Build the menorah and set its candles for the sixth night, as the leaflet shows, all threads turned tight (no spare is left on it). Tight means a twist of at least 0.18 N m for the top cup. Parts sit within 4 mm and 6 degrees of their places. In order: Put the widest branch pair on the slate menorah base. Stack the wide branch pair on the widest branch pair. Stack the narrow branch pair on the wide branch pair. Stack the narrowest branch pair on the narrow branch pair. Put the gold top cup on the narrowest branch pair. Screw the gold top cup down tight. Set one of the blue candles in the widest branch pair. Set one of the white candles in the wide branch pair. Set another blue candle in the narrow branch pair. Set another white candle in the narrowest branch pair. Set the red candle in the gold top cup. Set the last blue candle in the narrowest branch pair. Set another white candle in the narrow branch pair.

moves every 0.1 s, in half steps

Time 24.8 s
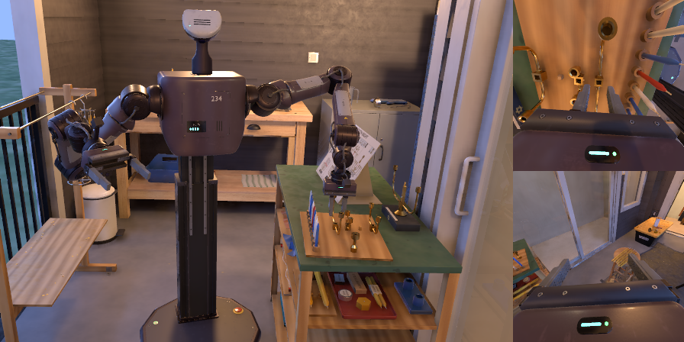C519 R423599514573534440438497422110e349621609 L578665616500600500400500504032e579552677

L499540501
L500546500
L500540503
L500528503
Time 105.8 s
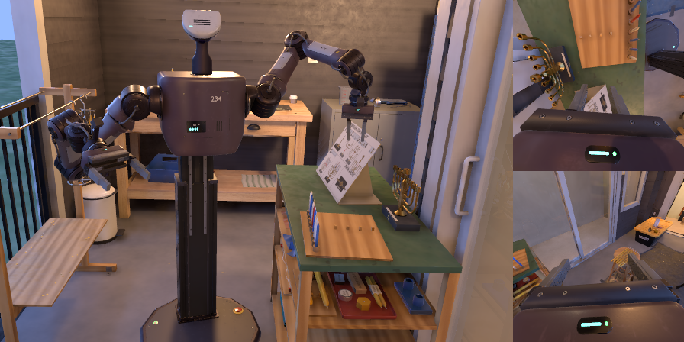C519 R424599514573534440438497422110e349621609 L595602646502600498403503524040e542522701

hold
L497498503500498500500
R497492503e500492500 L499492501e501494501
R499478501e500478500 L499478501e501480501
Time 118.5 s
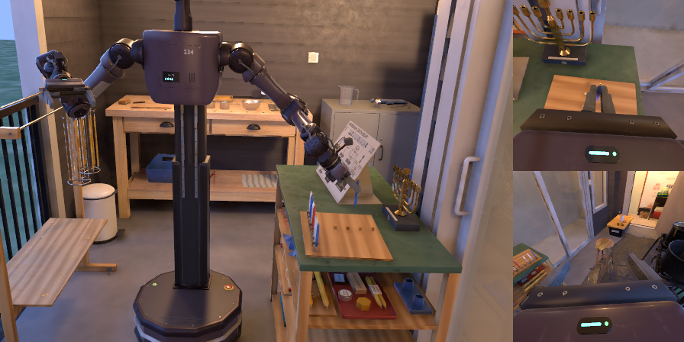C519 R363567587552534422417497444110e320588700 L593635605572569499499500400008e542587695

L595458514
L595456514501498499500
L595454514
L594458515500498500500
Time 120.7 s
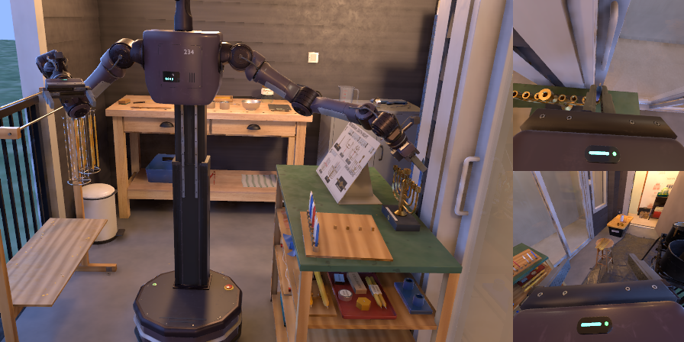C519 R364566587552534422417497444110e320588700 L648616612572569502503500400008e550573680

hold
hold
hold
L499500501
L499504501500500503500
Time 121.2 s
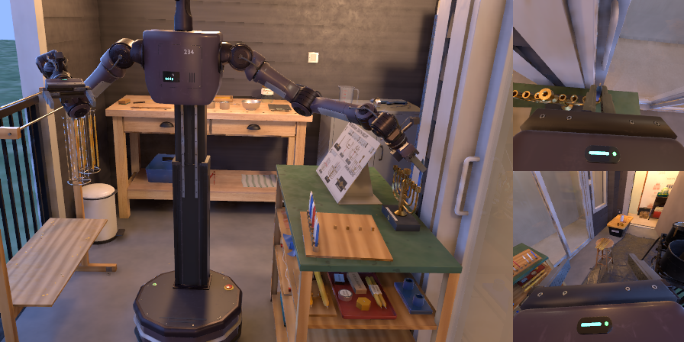C519 R364566587552534422417497444110e320588700 L648617612572569502503500400008e550573680

L497510500
L497518503
L497520503
L497518503
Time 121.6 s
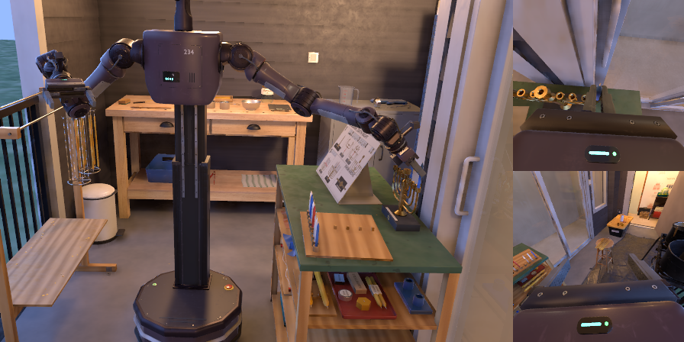C519 R364566587552534422417497444110e320588700 L648621612571570502503500400008e550574679

L497508503
L497500503
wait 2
L497496503499500499512
Le497506497
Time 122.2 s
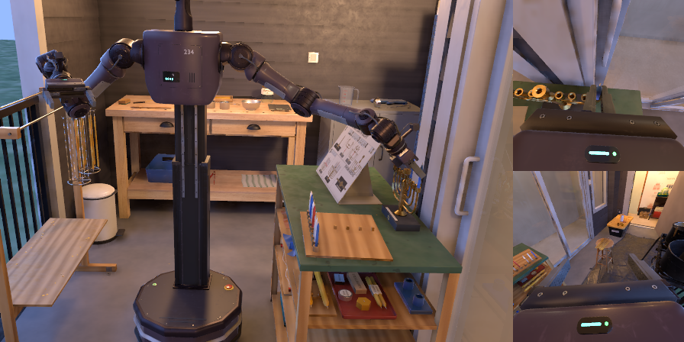C519 R364566587552534422417497444110e320588700 L648622612571570502503500400008e550574679

L497496503500500500500
hold
L497498503
hold
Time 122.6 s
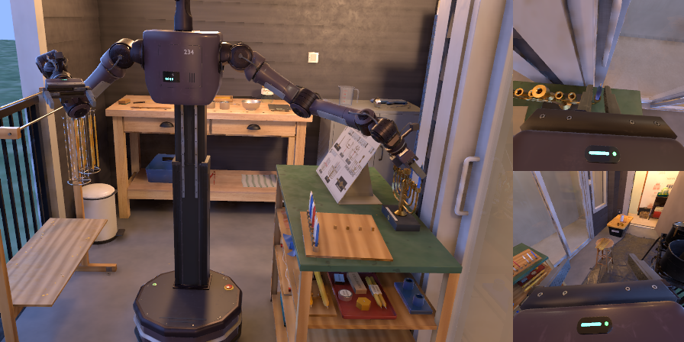C519 R364567587552534422417497444110e320588700 L648622612571570502503500400020e549575679

L492490503
L479476502
L463462501
L450448499500502500500
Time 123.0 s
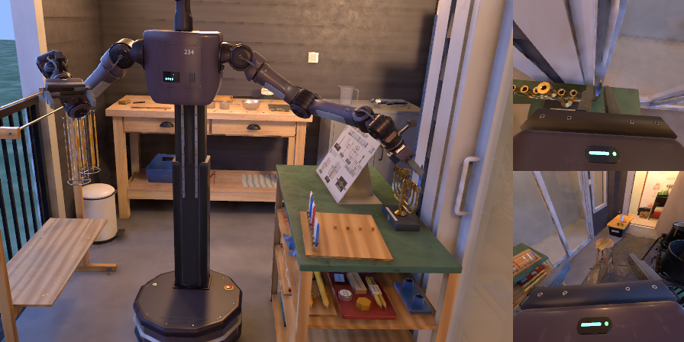C519 R364566587552534422417497444110e320588700 L644618612571570502503500400020e549576682

L433456497500502500504
L414482492501502499500
L402510486
L402528483500502500500
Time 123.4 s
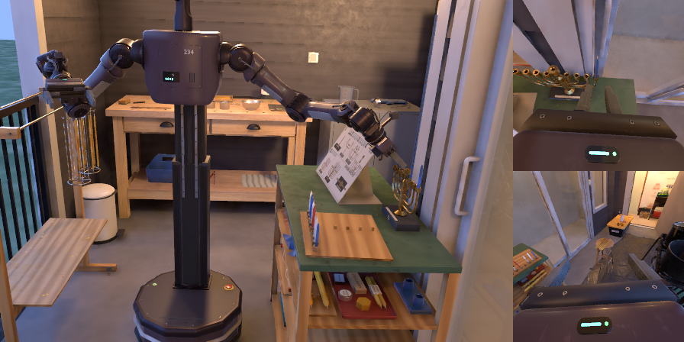C519 R363566588552534422417497444110e320588700 L629613610572569501501500400024e546582689

L403536482
L403538482
L403538482500502500500
L402538483
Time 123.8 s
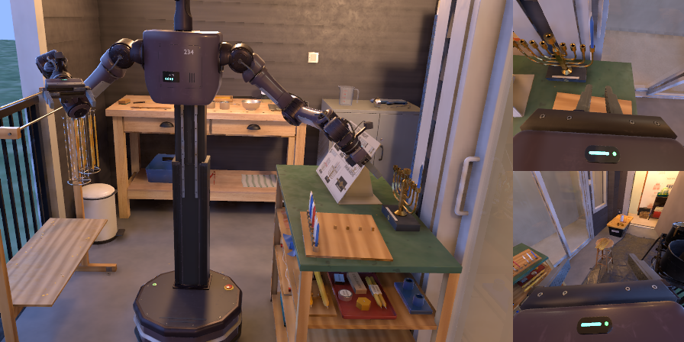C519 R364566587552534422417497444110e320588700 L605622605572569500500500400024e542586692

L402538483500502500500
L405536483
L406536482
L406538482500502500500
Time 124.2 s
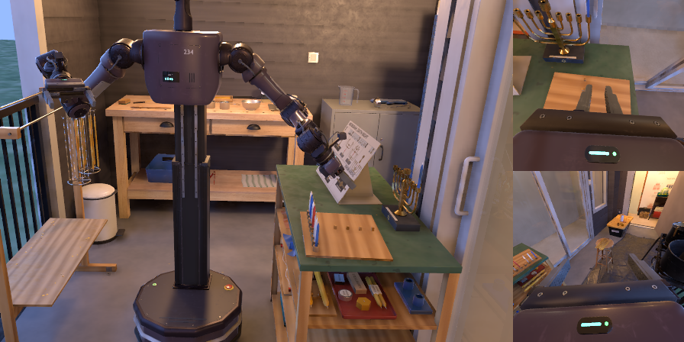C519 R363567588552534422417497444110e320588700 L584631601572569499499500400024e541588691

L406538482
L405536483500502500500
L405538483500502500500
L406538482500502500500
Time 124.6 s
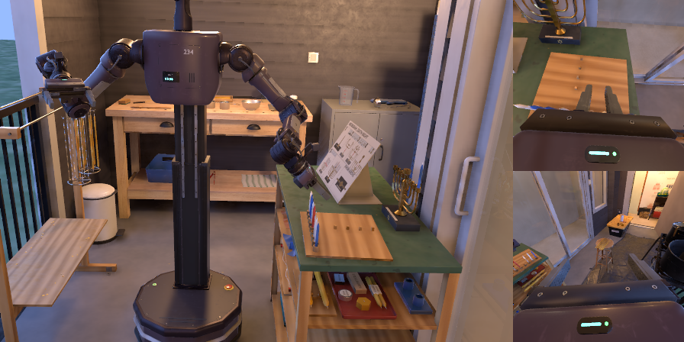C519 R363567587552534422417497444110e320588700 L563639596573569498497500400024e540589686

L416544483
L432556484500502500500
L460558489
L494546494
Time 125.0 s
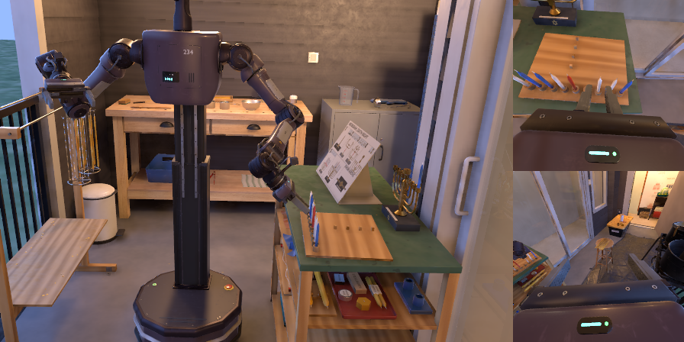C519 R363567587552534422417497444110e320588700 L548651592573568498496501400024e536590677

L508528500
hold
hold
hold
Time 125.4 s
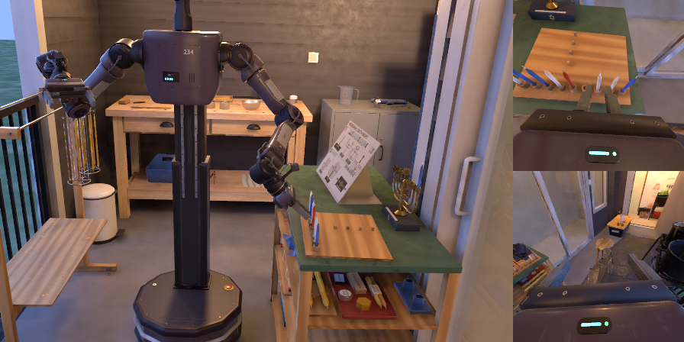C519 R363566588552534422417497444110e320588700 L549654592573568497496500400024e535591677

L500500500
hold
hold
hold
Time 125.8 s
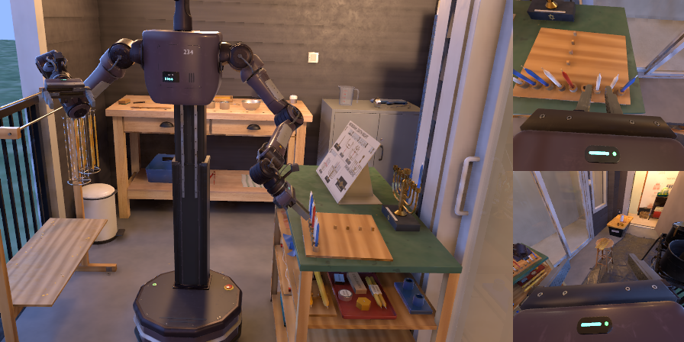C519 R363567587552534422417497444110e320588700 L549655592573568497496500400024e535591676

hold
L503498503
hold
L503500503
hold
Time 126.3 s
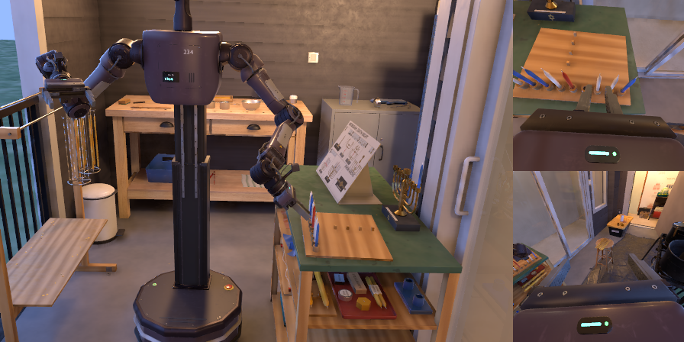C519 R363567587552534422417497444110e320588700 L550655592573568497496500400024e535591676

hold
L510506501
L520516500
L527524501
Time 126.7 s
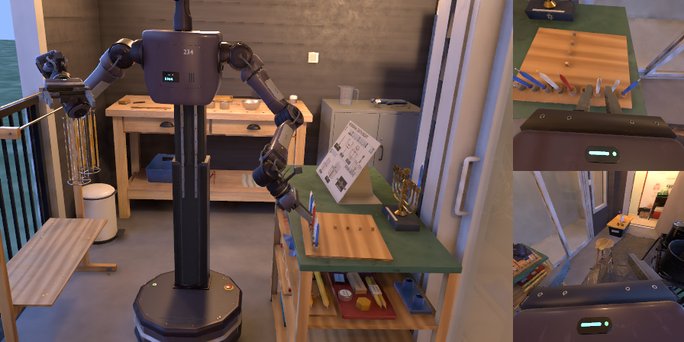C519 R363567588552534422417497444110e320588700 L552657592573568497496500400024e535591676

L531526502
L528522502
L521516501
L510508501
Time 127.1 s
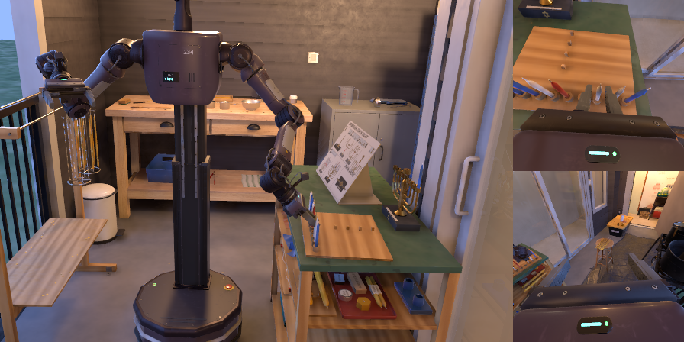C519 R363567587552534422417497444110e320588700 L558662592573568498496500400024e536590675

hold
hold
L499498501500502500484
hold
L500500503
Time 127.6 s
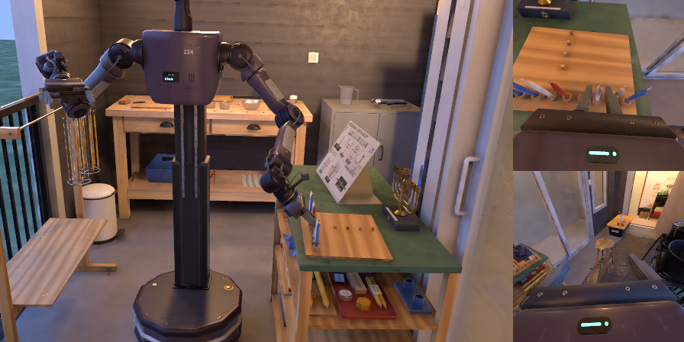C519 R363567587552534422417497444110e320588700 L558662592573568497495501400024e536590676

hold
hold
hold
L500496503
L500480503499498501497
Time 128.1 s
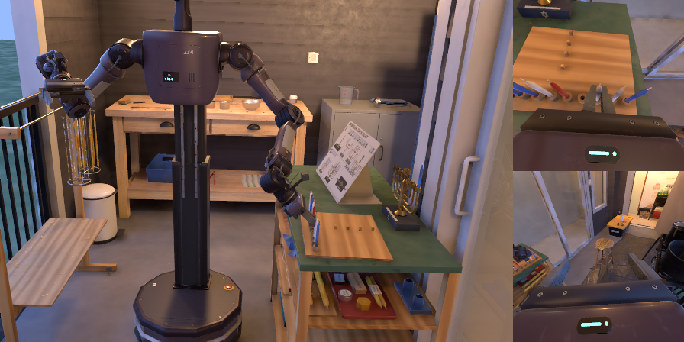C519 R363567587552534422417497444110e320588700 L558662592573568497495500400008e536590676

L501462501
L507442507
L519432515
L547438529501498499500
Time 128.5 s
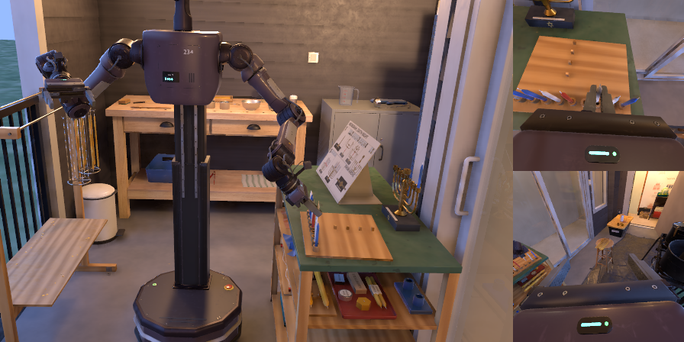C519 R363567587552534422417497444110e320588700 L560651593572569497496500400008e538589681

L573448543
L587454548500498500500
L593458545499496499500
L593458539
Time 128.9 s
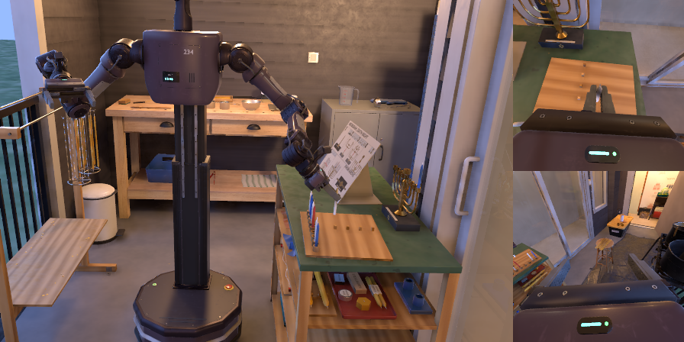C519 R363566588552534422417497444110e320588700 L578641602573569499498500400008e542587692

L594456535e502496532
L594458532500498500500
L595458531
L595456528501498499500
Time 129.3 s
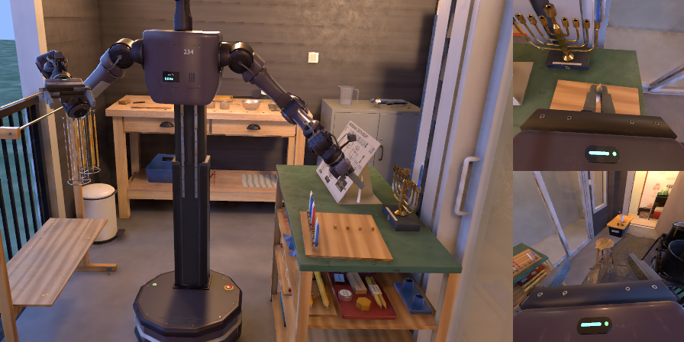C519 R363567587552534422417497444110e320588700 L599631609573569499499500400008e542586698

L597458527
L597458524499498499500
L595458522499496499500
L595454522
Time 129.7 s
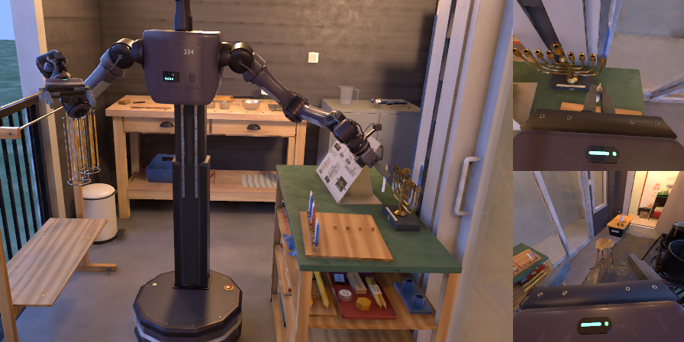C519 R364566587552534422417497444110e320588700 L621623614573568501501500400008e544584696

L597454521
L594460521500498500500
L585466518
L564482514499498499500
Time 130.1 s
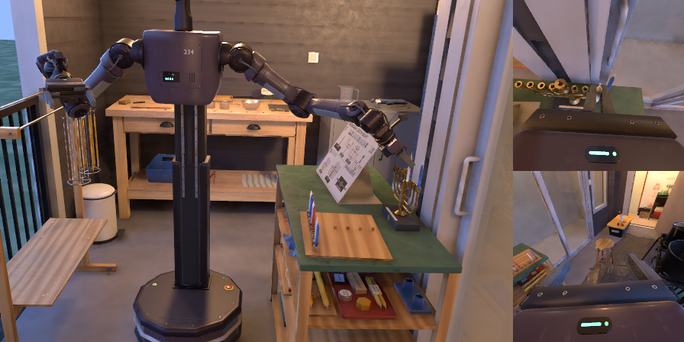C519 R364566587552534422417497444110e320588700 L642614618573569502503500400008e550577690

L537500511
L514508505
L503506503
L497506503
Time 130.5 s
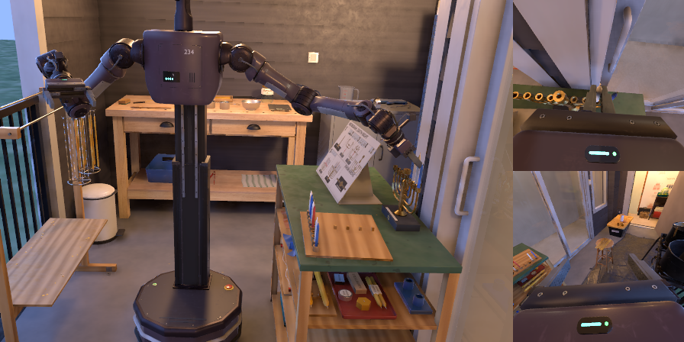C519 R364566587552534422417497444110e320588700 L648615620573568502503500400008e551574688

hold
hold
hold
hold
L496498501
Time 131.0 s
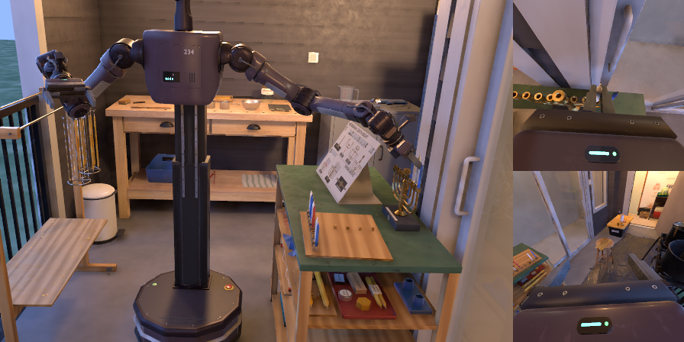C519 R364567587552534422417497444110e320588700 L648616620573568502503500400008e551575688

L493498502
L494496503
hold
hold
hold
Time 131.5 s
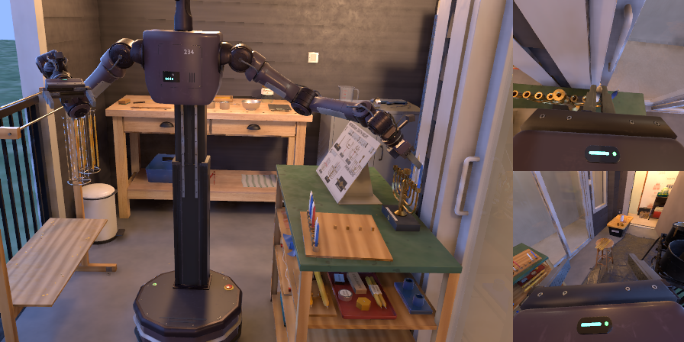C519 R364566587552534422417497444110e320588700 L647616620573568502503500400008e551575689

L499500501
L500504500501500501500
L499510501
L497516503
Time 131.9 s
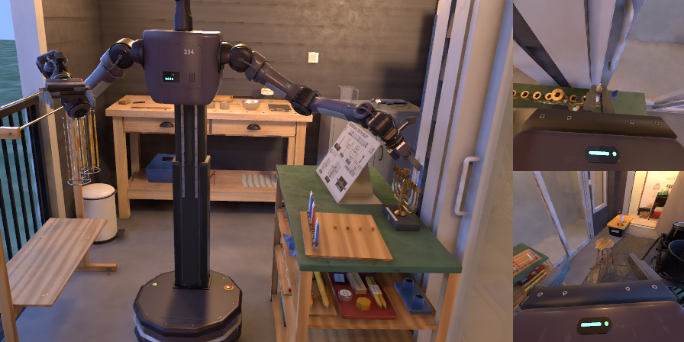C519 R364566587552534422417497444110e320588700 L648618619573569503503501400008e551575688

L497522503
L497520503
L497510503
hold
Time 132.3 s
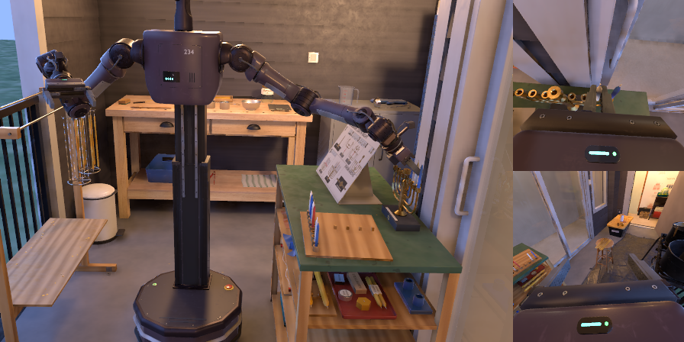C519 R364566587552534422417497444110e320588700 L648622619573569503503501400008e551575687

hold
L497496503500500500513
hold
hold
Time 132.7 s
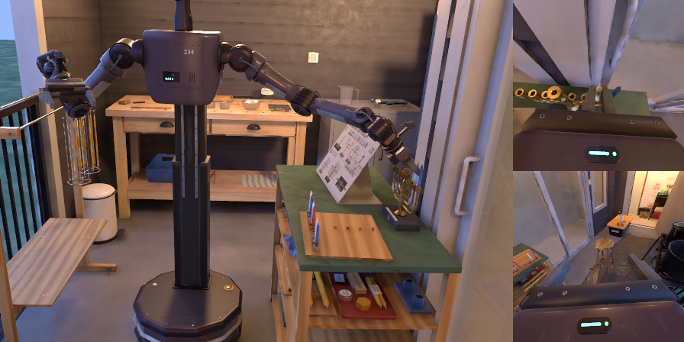C519 R364566587552534422417497444110e320588700 L648622619573569503503501400018e551575687

hold
L496494501
L484482502
L470468502500500500503
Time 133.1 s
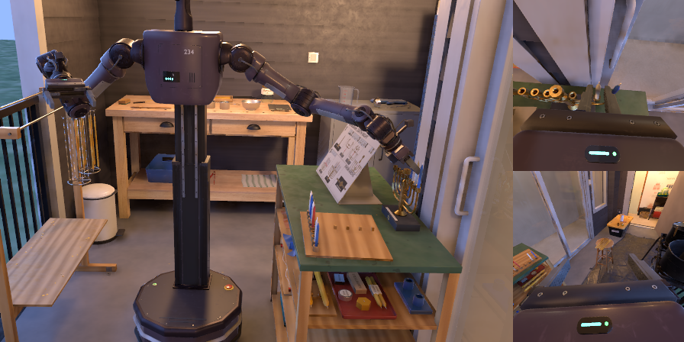C519 R364567587552534422417497444110e320588700 L646621619573569503503501400021e550575688

L451454502499502501500e486522526
L432450504e479532530
L414474509500502500500e474538536
L400506509
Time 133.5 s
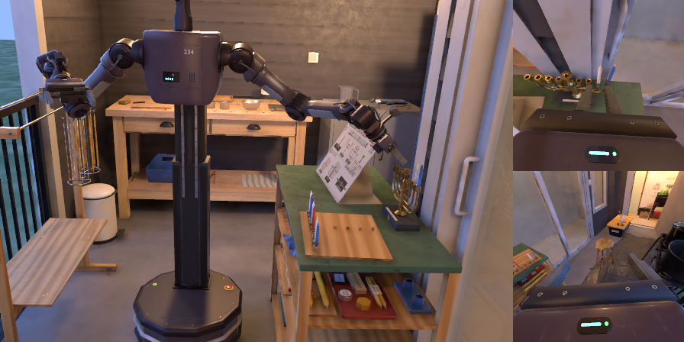C519 R363567588552534422417497444110e320588700 L632612620572569501502500400024e546582695

L396530510501502501500
L396538510
L396542510500502503500
L397544512
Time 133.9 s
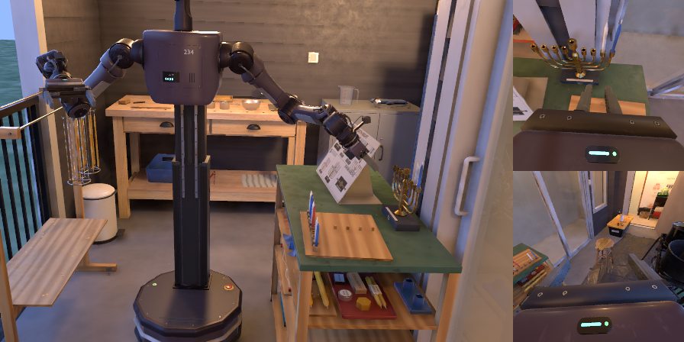C519 R364567587552534422417497444110e320588700 L607621622572570500500500400024e539588706

L396544513500502500500
L397542512500502500500
L397542512500502503500
L398542510500502503500
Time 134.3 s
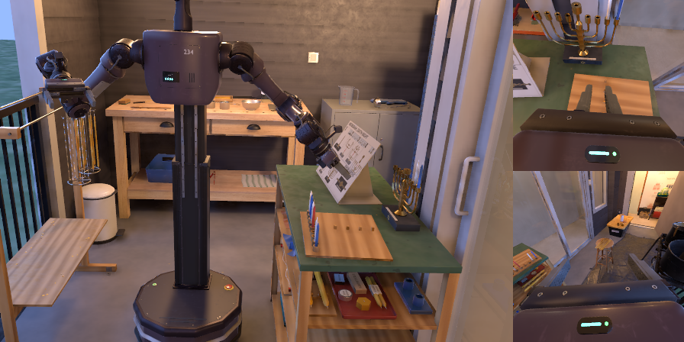C519 R363567588552534422417497444110e320588700 L584631624571570499498500400024e538587714

L398542510
L398542510501502501500
L400542512
L403544512499502501500
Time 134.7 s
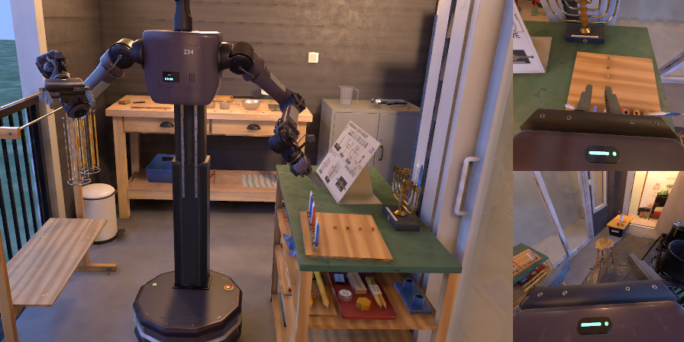C519 R363567587552534422417497444110e320588700 L562640626571570498497500400024e541583714

L415554510499502501500
L435562510500502503500
L470556505
L500542503
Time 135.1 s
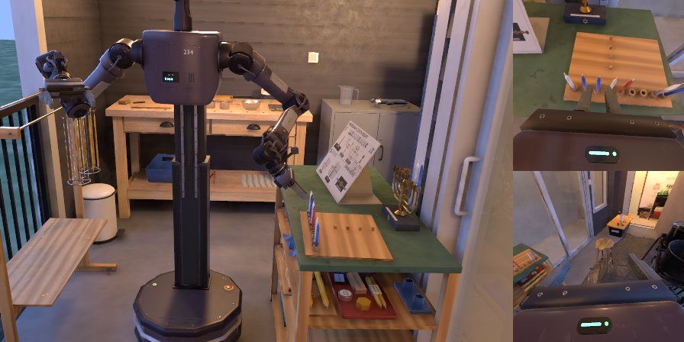C519 R363567587552534422417497444110e320588700 L551652627571571497496500400024e544582708

L509522503
L503506503
hold
hold
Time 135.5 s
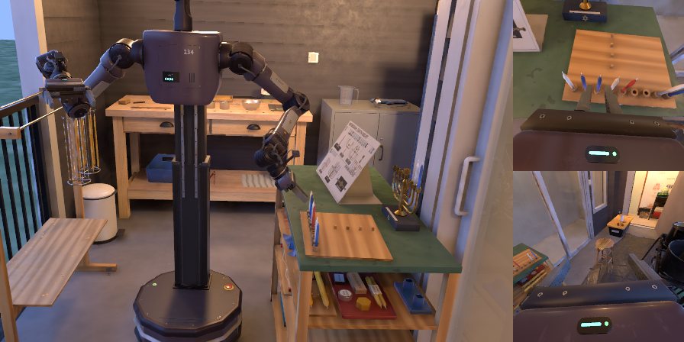C519 R363566588552534422417497444110e320588700 L551654627570571497496500400024e544582707

hold
hold
L501500501
L503500500
hold
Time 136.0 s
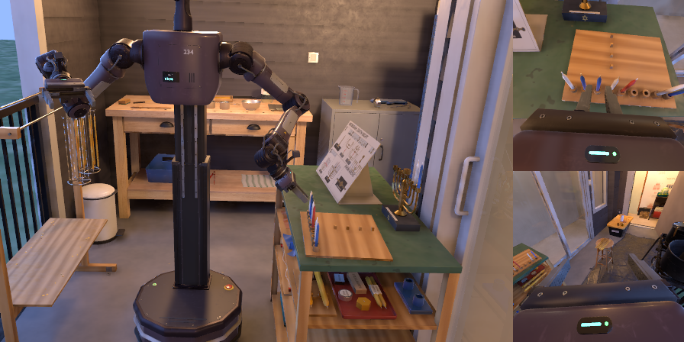C519 R363567587552534422417497444110e320588700 L552654627570571497496500400024e544582707

hold
hold
L509508503
L518518501
L525526500
